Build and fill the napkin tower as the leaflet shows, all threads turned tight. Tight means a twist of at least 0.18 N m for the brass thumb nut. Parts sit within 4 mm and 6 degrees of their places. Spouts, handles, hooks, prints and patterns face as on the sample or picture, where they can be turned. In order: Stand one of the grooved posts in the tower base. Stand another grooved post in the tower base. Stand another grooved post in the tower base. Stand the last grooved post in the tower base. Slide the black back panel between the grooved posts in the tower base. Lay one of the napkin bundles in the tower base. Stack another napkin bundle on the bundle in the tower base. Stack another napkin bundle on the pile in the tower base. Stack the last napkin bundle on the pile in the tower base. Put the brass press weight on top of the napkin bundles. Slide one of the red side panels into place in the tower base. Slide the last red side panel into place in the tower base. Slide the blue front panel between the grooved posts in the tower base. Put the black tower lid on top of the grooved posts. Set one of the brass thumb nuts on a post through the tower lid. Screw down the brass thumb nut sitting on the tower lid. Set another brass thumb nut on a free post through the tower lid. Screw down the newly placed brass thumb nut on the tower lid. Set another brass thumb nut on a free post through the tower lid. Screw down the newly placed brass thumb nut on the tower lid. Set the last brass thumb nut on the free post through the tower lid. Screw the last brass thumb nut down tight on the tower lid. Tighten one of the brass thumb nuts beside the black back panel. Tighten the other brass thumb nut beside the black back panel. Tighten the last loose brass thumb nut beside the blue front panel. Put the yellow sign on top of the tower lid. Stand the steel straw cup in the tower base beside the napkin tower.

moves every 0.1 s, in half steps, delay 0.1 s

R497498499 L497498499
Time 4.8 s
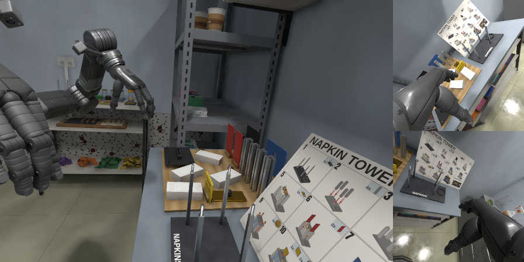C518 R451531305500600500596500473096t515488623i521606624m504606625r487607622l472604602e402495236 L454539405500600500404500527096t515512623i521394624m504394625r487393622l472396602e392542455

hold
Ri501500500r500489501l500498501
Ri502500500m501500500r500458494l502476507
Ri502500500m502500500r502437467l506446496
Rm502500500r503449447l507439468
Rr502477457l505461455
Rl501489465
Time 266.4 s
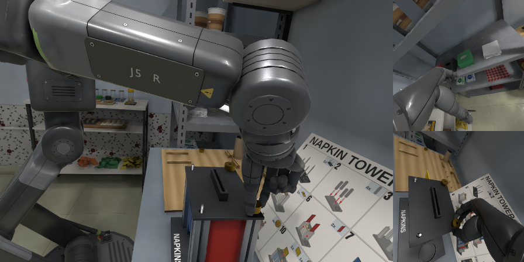C518 R532553325500600500565500576016t515531624i525563625m506563625r491540561l480539556e444490309 L420500569500600500411500453096t515512623i521394624m504394625r487393622l472396602e337499561

R501498502499582498500l500500498
R501498502499568498500r499501498l500500498
R503498501500560500500t503521493i498487496m501490496
R503498501500558500500t502518494i498488496m501491496r500501498l500501499
R501498502500554500500r500501499l500501499e528428538
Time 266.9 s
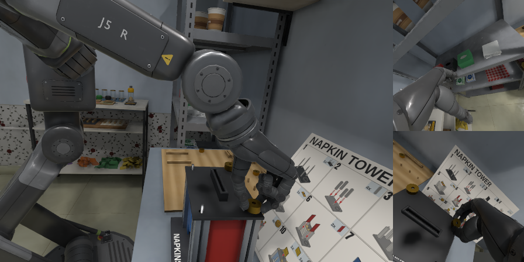C518 R531553325500600500599500512016t516532624i525563625m506562625r490541558l479540552e439468315 L420500569500600500411500453096t515512623i521394624m504394625r487393622l472396602e337499561

R500498504501550502500e521460525
R502498504503552501500r499501499l500501499e505498502
R501498502502554499500t503521492i497487496m499490496e501524488
R501498502500570500500t504524491i497486495m499488495r500502499
R502498504500590500500t504523491m499489495
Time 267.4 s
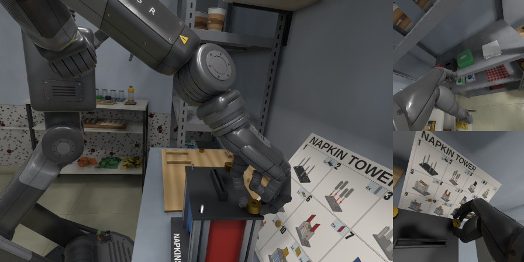C518 R531553325500600500594500466016t515531624i525563625m506562625r490542556l478542551e442467316 L420500569500600500411500454096t515512623i521394624m504394625r487393622l472396602e337499561

R504498503500604500500t503518494i497489496m500491496
R504498503500608500500t504521493i497487496m500490496
R503498501500596500500t504524491i497486495m500489495
R501498502500578500500t505526490i498485495m500488495
R501498502500550500500
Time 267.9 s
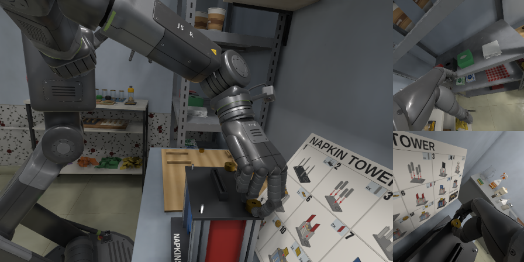C518 R532553326500600500543500410016t514531624i524563625m506562625r490543556l478542551e454477316 L420500569500600500411500453096t515512623i521394624m504394625r487393622l472396602e337499561

hold
Rt507526490
hold
hold
R501496502t505518494i497491497m500492497
Rt501504499i499498499m500498499
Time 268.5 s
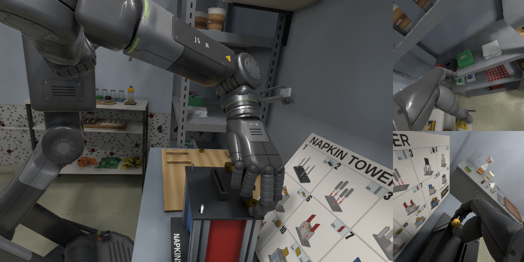C518 R532553326500600500523500403017t513531624i524563625m506563625r490543556l478542551e458483316 L420500569500600500411500454096t515512623i521394624m504394625r487393622l472396602e337499561

R501494502t500499500i500501500m500501500
Rt500499500i501501500m500501500
R501494502t500499500i500501500m500502500
R501490502t500501500i500499500m500500499
R501476502t500496500i500504500m500504500
R501460506500496500500t501492500i499508500m500507500r500499502l500499501
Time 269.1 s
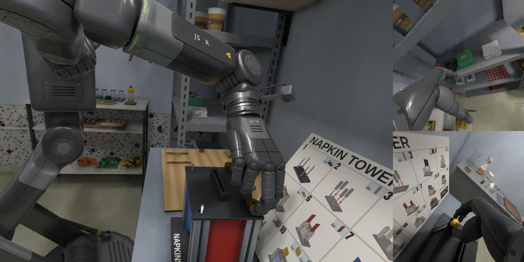C518 R532551326501600500522500403021t513529624i525564626m506565625r490543556l478542551e458483316 L420500569500600500411500453096t515512623i521394624m504394625r487393622l472396602e337499561

R500446522500484500500t502493500r500498506l501498505e485488496
R497446544499472503500i499504500m500504500r500498504l500498504e485486496
R494466570499464503500r500497504e495496498
R493492589500462500500r500499505l501498503
R493508599500462500500l501499503
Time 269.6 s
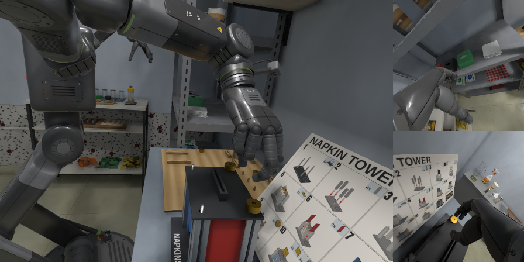C518 R530540336500600500542500409035t514522624i524572626m506572625r490540561l478539555e455480315 L420500569500600500411500453096t515512623i521394624m504394625r487393622l472396602e337499561

R494512601500462500500
R493512604500462500500r500500502l500500501
R492512602501462502500l500500501
R492512602501462502500
R492514602502462499500l500501501
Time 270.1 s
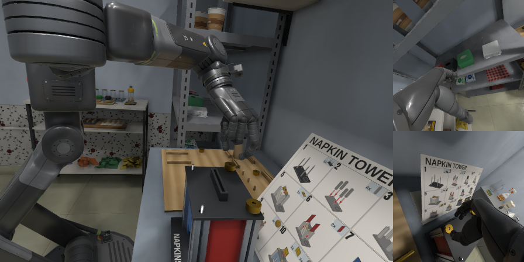C518 R528543362500600499570500429035t514522624i524572626m506572625r490540566l479538558e462492316 L420500569500600500411500453096t515512623i521394624m504394625r487393622l472396602e337499561

R492514605502462499500
R492512605500462500500
R492512605500462500500e551584557
R493512604500462500500e548550557
R492512602501462502500e545540558
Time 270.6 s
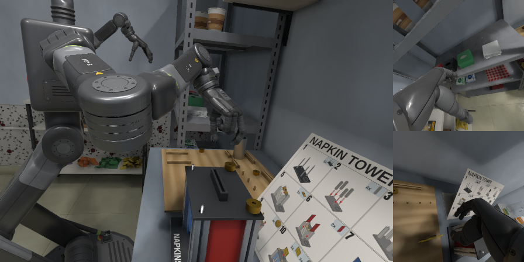C518 R525547389500600500590499456035t514522624i524572626m506572625r490540566l479539559e475519327 L420500570500600500411500454096t515512623i521394624m504394625r487393622l472396602e337499561

R492512602501462502500e544528557
R492514600500462500500e541520556
R492512600500462500500e538522559
R491512603502462499500e535528565
R491512603503462501500
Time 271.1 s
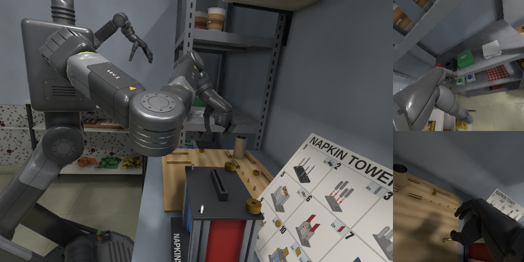C518 R523550418500600499600500492035t514522624i524572626m506572625r490540566l479539559e488528346 L420500570500600500411500453096t515512623i521394624m504394625r487393622l472396602e337499561

R491512603502462499500
R492512600500464500500
R492512600500462500500
R492512600501462502500
R491512598503462501500
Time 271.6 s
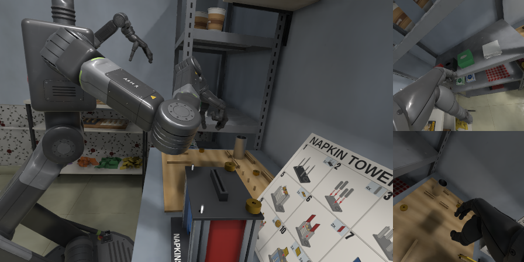C518 R520554444500600499597500525035t514522624i524572626m506572625r490540566l479539559e495534365 L420500570500600500411500453096t515512623i521394624m504394625r487393622l472396602e337499561

R491514598502462499500
R493518593502462499500e510506555
R492526587502464499500e505508551
R493538580502462499500e495522545
R494552570502462499500
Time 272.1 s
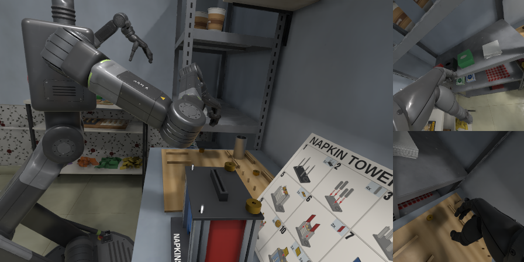C518 R518560468500600499583500556035t514522624i524572626m506572625r490540566l479539559e496538380 L420500570500600500411500453096t515512623i521394624m504394625r487393622l472396602e337499561

R495566558500462500500
R495576545501464502500
R497590530503466501500
R500592518502470499500
R499578507502478499500
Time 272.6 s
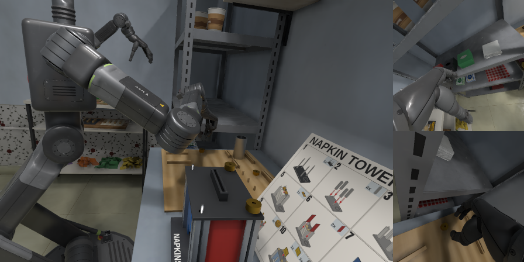C518 R517578480500600499563501578035t514522624i524572626m506572625r490540566l479539559e494543384 L420500570500600500411500453096t515512623i521394624m504394625r487393622l472396602e337499561

R500554500503488501500
R501528497
R500510496500500500500
hold
hold
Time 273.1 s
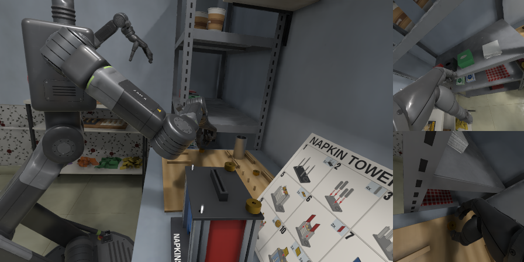C518 R517587480500600500557500582035t514522624i524572626m506572625r490540566l479539559e491547383 L420500570500600500411500454096t515512623i521394624m504394625r487393622l472396602e337499561

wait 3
R500498496
R499498494
hold
R501500497
hold
hold
R499514498500498500500
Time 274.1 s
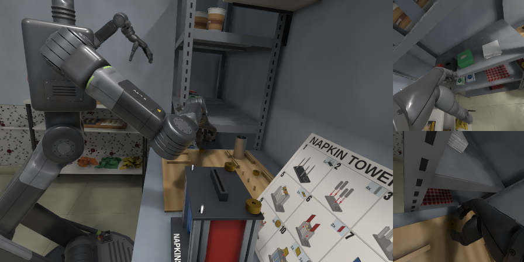C518 R517588480500600500557500582035t514522624i524572626m506572625r490540566l479539559e491547382 L420500570500600500411500454096t515512623i521394624m504394625r487393622l472396602e337499561

R496528497501496502500t501502500i500497500m500497500
R496532497t501505500i500494500m500495500
R497526499m500495500
R499514498t500504500i500494500m500495500
R499504498t500503500i500494500m500495500
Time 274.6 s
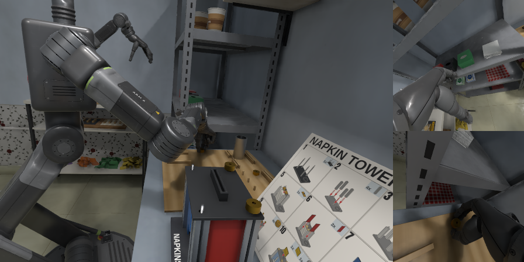C518 R516594480499600500555500583026t515526624i524567626m506567625r490540566l479539559e489549382 L420500570500600500411500453096t515512623i521394624m504394625r487393622l472396602e337499561

Rt500503500i500494500m500495500
Rt500504500i500494500m500495500
Rt500501500i499498500m500499500
Rt500508498i499496498m500498498r500501499l500500499
Rt501514496i498494497m500495497r500500497l501500497
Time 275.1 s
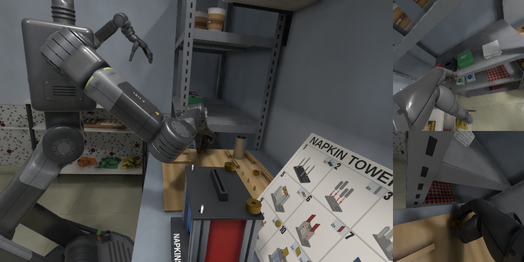C518 R516594480499600500555500583020t515527625i524561626m506563625r490540566l479539559e489549382 L420500570500600500411500454096t515512623i521394624m504394625r487393622l472396602e337499561

Rt502518495i499492497m499493497
Rt502516495r500500497l501501497
R501488497t501516495i499491497m500492497r500500497l501500498
R501470497m500492497r500500497l500500498
R499454485i498491497r500500497l500500498
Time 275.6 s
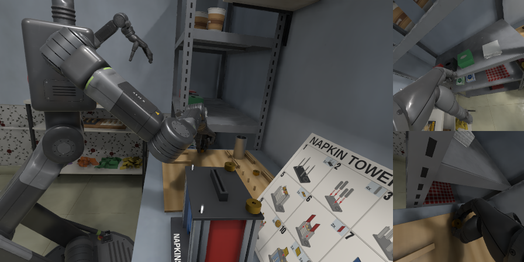C518 R516592480499600500555500583017t516530624i525561625m506563625r491540561l479539555e490549382 L420500570500600500411500454096t515512623i521394624m504394625r487393622l472396602e337499561

R498448461
R497448430500502500500r500500497l500501498
R493454405e499468409
R491460391500502500500e492462394
R491462388r499501499l500501499
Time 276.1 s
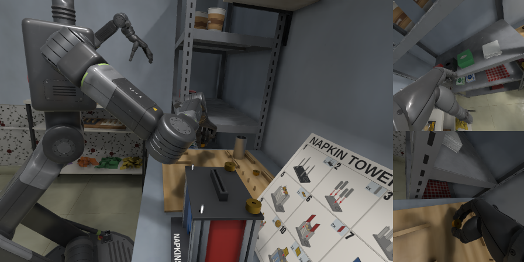C518 R515581465500600500556500583017t515530624i524561625m506563625r491540558l479540552e491544369 L420500570500600500411500454096t515512623i521394624m504394625r487393622l472396602e337499561

R491462388
R491464388501502502500
R493464387r500501499l500501499
R493462387
R492462390498502501500
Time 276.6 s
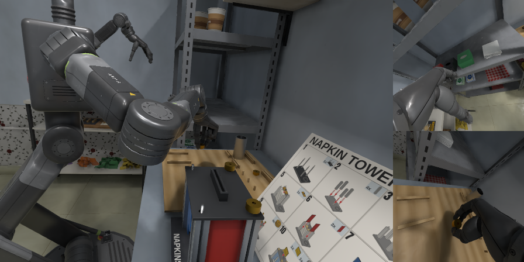C518 R513570433500600501557499582017t515530624i524561625m506563625r490541557l478542551e481527336 L420500570500600500411500454096t515512623i521394624m504394625r487393622l472396602e337499561

R494462389r500502499
R492464390
R492462390
R492462390501502502500
R495462386
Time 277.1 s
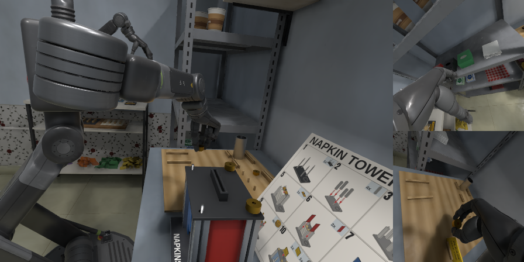C518 R510561405500600501558500581017t515530624i524561625m506563625r490543556l478542551e463497316 L420500569500600500411500454096t515512623i521394624m504394625r487393622l472396602e337499561

R493462387e405384476
R494462389498502501500
R494462389
R495464391
R494464394501502502500
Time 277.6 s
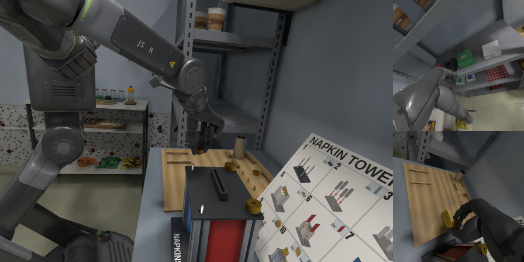C518 R508551376500600500560500580017t515530624i524561625m506563625r490543556l478542551e439475312 L420500569500600500411500454096t515512623i521394624m504394625r487393622l472396602e337499561

R493464396
R495476413
R497496444
R500508473498500501500
R502506490
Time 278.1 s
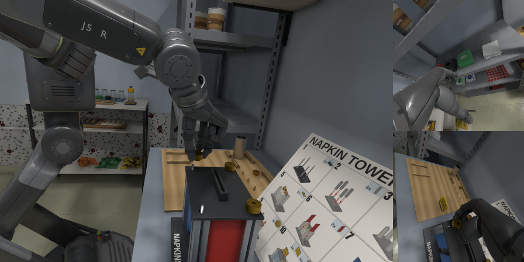C518 R507547357499600501560500580017t515530624i524561625m506563625r490543556l478542551e427476310 L420500569500600500411500454096t515512623i521394624m504394625r487393622l472396602e337499561

hold
hold
R501500502
hold
hold
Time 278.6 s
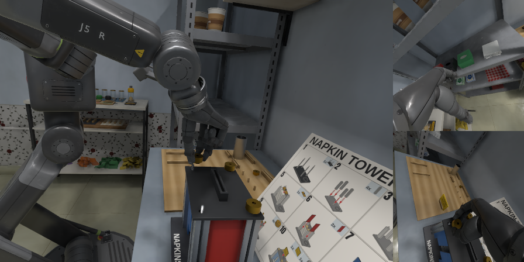C518 R507548356499600500561500579017t515530624i524561625m506563625r490543556l478542551e426476310 L420500569500600500411500453096t515512623i521394624m504394625r487393622l472396602e337499561

R504500503
R504500504
hold
R502500504
Rt499515495
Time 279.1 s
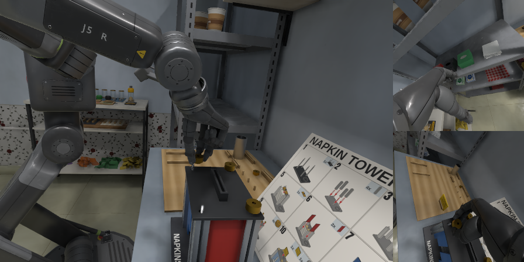C518 R507548357499600500561500580017t515530624i524561625m506563625r490543556l478542551e427476310 L420500569500600500411500454096t515512623i521394624m504394625r487393622l472396602e337499561

hold
hold
hold
hold
hold
R496500504t502515496
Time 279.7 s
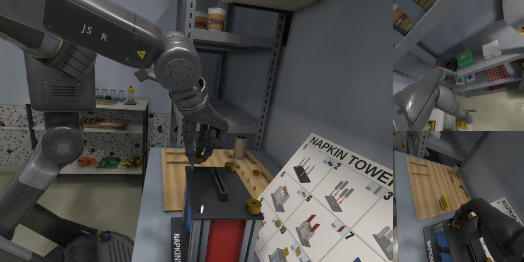C518 R507548357499600500561500580017t514530624i524560625m506563625r490543556l478542551e427476310 L420500569500600500411500454096t515512623i521394624m504394625r487393622l472396602e337499561

R489504510501500497500
R489508510
R493510508
R499510503
R501512502
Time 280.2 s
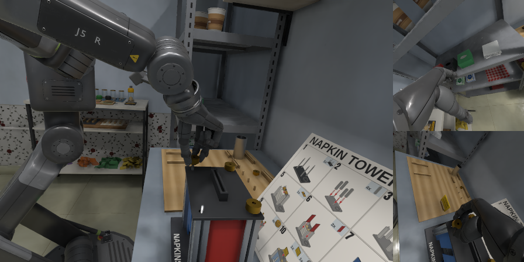C518 R505550359501600501561499579017t514529624i524560625m506563625r490543556l478542551e426476310 L420500569500600500411500454096t515512623i521394624m504394625r487393622l472396602e337499561

hold
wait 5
R503498501
hold
hold
R502504499500508500500
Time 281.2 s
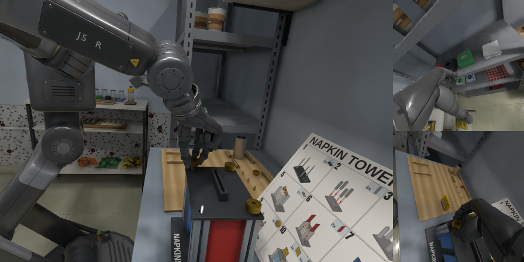C518 R505551359501600501561499580017t514529624i524560625m506563625r490543556l478542551e426476310 L420500569500600500411500454096t515512623i521394624m504394625r487393622l472396602e337499561

R502508499498518501500t502514496i498492498
R500508500498536501500m500493498
R502502499498546501500t501513497
R502500499500538500500t501512497
R502500499500522500500t501509498i499494498m500495498
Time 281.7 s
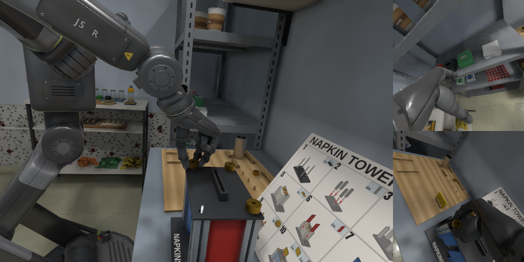C518 R505552359500600500579500562017t515530624i524561626m506563625r490543556l478542551e426468313 L420500570500600500411500453096t515512623i521394624m504394625r487393622l472396602e337499561

R501500497500518500500t500503499i500498499m500498499
R501500497500522500500t500500499i500501500m500501500e519446533
R501500497500526500500t500499500i500501500m500501500
R501500497500526500500t500498500i499502500m500501500
R503500501500522500500t500497500i499502500m500502500
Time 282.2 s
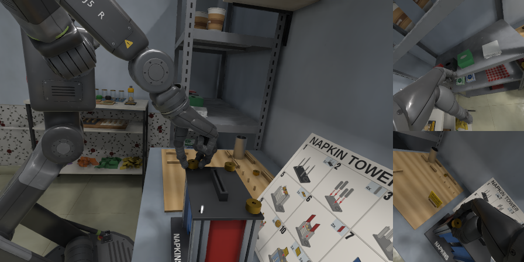C518 R505552358501600500590499543021t515528624i525564626m506565626r490543556l478542551e434449325 L420500570500600500411500453096t515512623i521394624m504394625r487393622l472396602e337499561

Rt500495500i499505499m500504499r500499501l500499501
Rt500497500i499506499r500499502
Ri500504500r500498506l501498505
R499500498r500499504l500499503
Rr500497504l501499506
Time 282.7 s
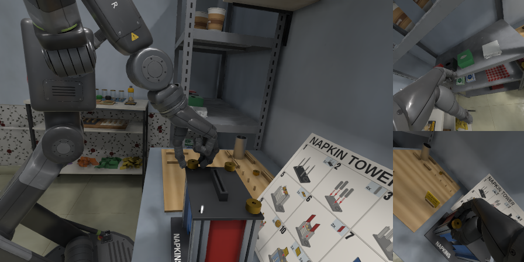C518 R505552358501600500592499538030t515524624i524570625m506569625r490541560l478540554e439443332 L420500569500600500411500454096t515512623i521394624m504394625r487393622l472396602e337499561

Ri500499500r500498503
Rr500499503l501499504
Rl500500502
R504500500r500501502l500500501
R513500498
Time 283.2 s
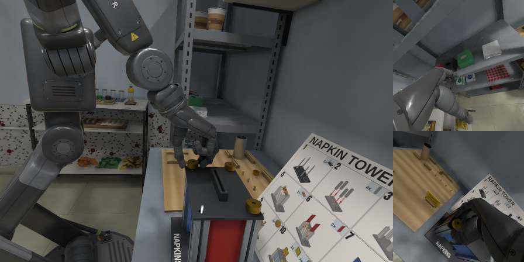C518 R505552358501600500592499538030t515524624i524569626m506569625r490539564l479539559e440442333 L420500570500600500411500453096t515512623i521394624m504394625r487393622l472396602e337499561

R519500502
R515500517r500500501
R512500532
R514500533
R521500525t503507500
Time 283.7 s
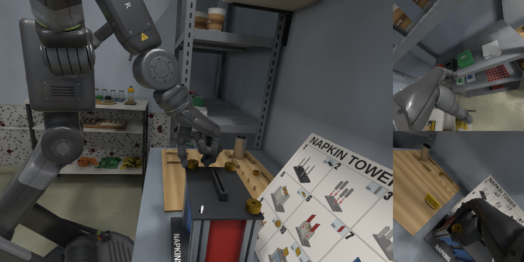C518 R507552362500600500592500538036t513518624i524569626m506569625r490540566l479539559e445440337 L420500569500600500411500454096t515512623i521394624m504394625r487393622l472396602e337499561

R527498514t502509500
R530498501t500511500
R526500489t498509499
R522500480t497507499
R514500473t495503499
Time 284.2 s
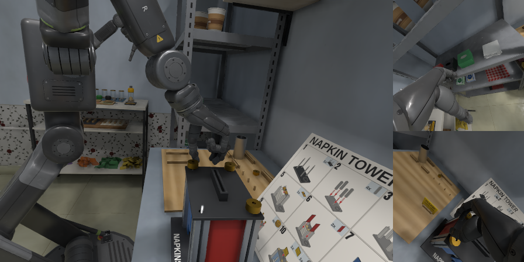C518 R513552363501600500592499538024t520530624i524569626m506569625r490540566l479539559e449441338 L420500570500600500411500453096t515512623i521394624m504394625r487393622l472396602e337499561

R504500471t494499500
R491502473498500501500t493496500
R483502479t494492501
R477502489t496489502
R474502497t499486502
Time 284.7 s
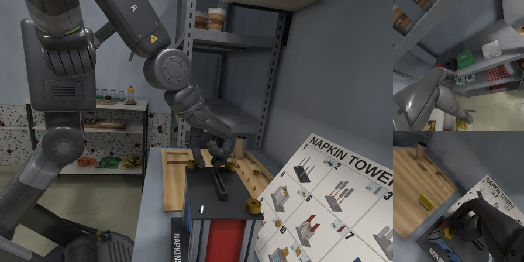C518 R512552358501600500592499538020t510535622i524569626m506569625r490540566l479539559e442445331 L420500569500600500411500453096t515512623i521394624m504394625r487393622l472396602e337499561

R473502509t502485503
R476502519t505486502
R486500527t508491502
R499500530t508497501e538472550
R512500525t505501500e536482540
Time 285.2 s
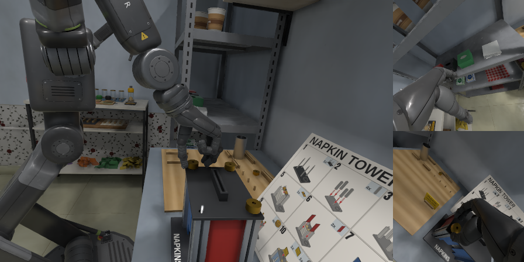C518 R507552362501600499592500538038t514516625i524569626m506569625r490540566l479539559e447439340 L420500569500600500411500454096t515512623i521394624m504394625r487393622l472396602e337499561

R521500519t503504500e528492524
R524500508t500507499e516502505
R524500499t498508499e507508492
R523500488t497508499e497516477
R522500480t495508499
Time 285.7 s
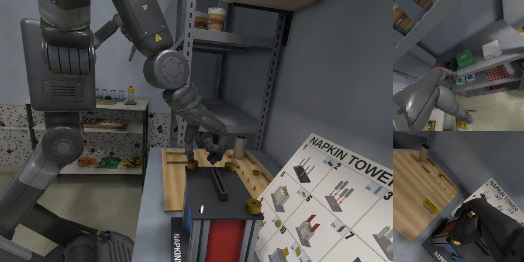C518 R512552364500600500593500538033t521521625i524569626m506569625r490540566l479539559e451439341 L420500570500600500411500453096t515512623i521394624m504394625r487393622l472396602e337499561

R516500474t492507499
R505502471500500500500t490502499
R492502470t491497500
R484502477t493494501
R476504487t496491501
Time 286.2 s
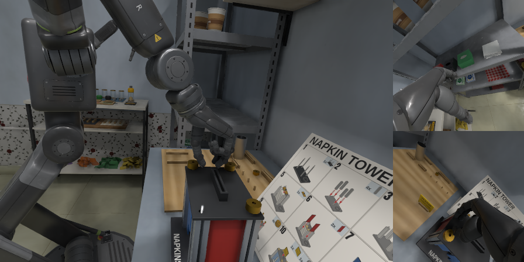C518 R513552359501600500593499538020t513534622i524569626m506569625r490540566l479539559e445444333 L420500570500600500411500454096t515512623i521394624m504394625r487393622l472396602e337499561

R472504498t498489502
R474502511t501488502
R478502520t504489502
R488500526t508493501
R498500528t509498501
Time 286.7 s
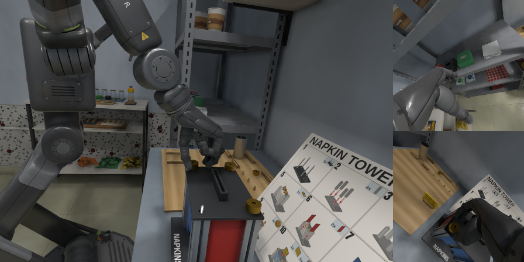C518 R507552360501600500593499538036t508518624i524569626m506569625r490540566l479539559e446440338 L420500569500600500411500454096t515512623i521394624m504394625r487393622l472396602e337499561

R509500527t509502501
R520500522t507506500
R525500510t504507500
R527498500t501507499
R522500489t499506499
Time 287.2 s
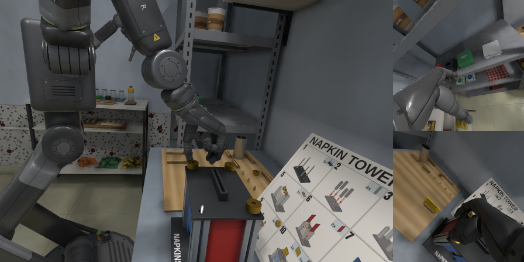C518 R511552364500600500593500538034t521520625i524569626m506569625r490540566l479539559e451438343 L420500570500600500411500453096t515512623i521394624m504394625r487393622l472396602e337499561

R520500481t496506499
R513500476t494505499
R505500471t492502500
R493502472t491498500
R484504477t491494501
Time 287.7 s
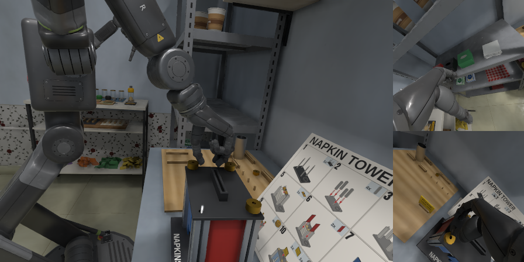C518 R514552360501600500593499538021t519533623i524569626m506569625r490540566l479539559e447443335 L420500570500600500411500453096t515512623i521394624m504394625r487393622l472396602e337499561

R475504486t492490501
R471504496t495487502
R471504510t500486503
R478502520t503487503
R489500528t506492502
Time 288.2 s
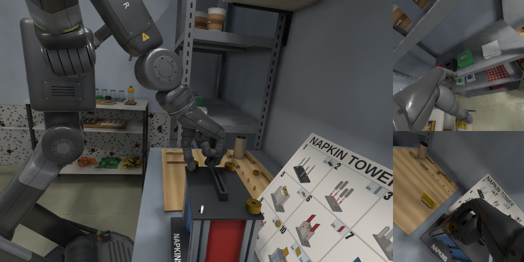C518 R508552359501600500593499538033t507521624i524569626m506569625r490540566l479539559e444441335 L420500569500600500411500454096t515512623i521394624m504394625r487393622l472396602e337499561

R499500530t508497501
R508500525t507502500
R518500518t506506499
R525500510t503507499
R527500500t501508499
